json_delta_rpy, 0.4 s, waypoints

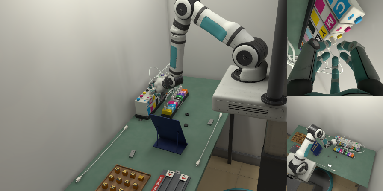R 638 -183 981, 75 -38 -54, 48 -24 84, 33, tips 0 -30 149, 20 -7 147, 13 17 147, -12 17 147, -21 -7 147. Base. Camera -82 1171 1775, 45 -76 -48, -88 -46 -10

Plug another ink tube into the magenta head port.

{"arm": {"position": {"x": -1.5, "y": 0.9, "z": 1.0}, "rotation": {"roll": 0.0, "pitch": 0.0, "yaw": -0.1}, "grip": 0.18, "thumb": {"thumb_x": 0.0, "thumb_y": 7.4, "thumb_z": -2.4}, "index": {"index_x": 0.3, "index_y": -0.2, "index_z": 0.0}, "middle": {"middle_x": 0.2, "middle_y": 0.3, "middle_z": 0.0}, "ring": {"ring_x": -0.1, "ring_y": 0.3, "ring_z": 0.0}, "little": {"little_x": -0.5, "little_y": -0.3, "little_z": 0.2}}, "base": {"forward": -0.3, "left": 0.1, "turn_left": 0.0}}
